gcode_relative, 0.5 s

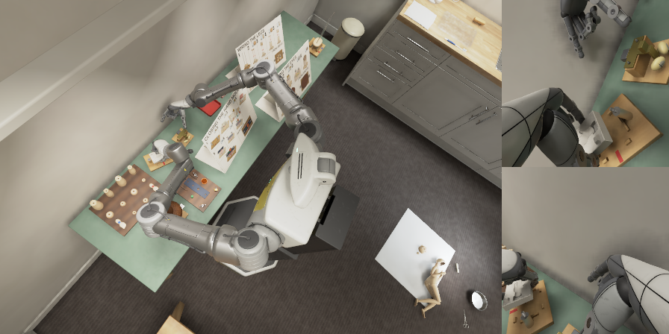R 707 -176 867, -16 59 -79, 97 26 0, 74, tips 9 -10 133, 17 112 134, 6 47 81, -11 43 72. L 673 2 832, 18 32 -93, -89 45 -2, 32, tips 13 -18 134, 16 -84 135, 7 -48 68, -11 -47 60. Base. Camera 214 351 2151, 2 -39 -92, -86 -48 19

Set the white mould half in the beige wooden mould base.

T1 G91 G1 X0.0 Y0.1 Z0.1 A0.0 B0.0 C0.0 S73.7
T2 G91 G1 X1.7 Y-7.2 Z-20.0 A0.1 B0.0 C0.1 S16.2
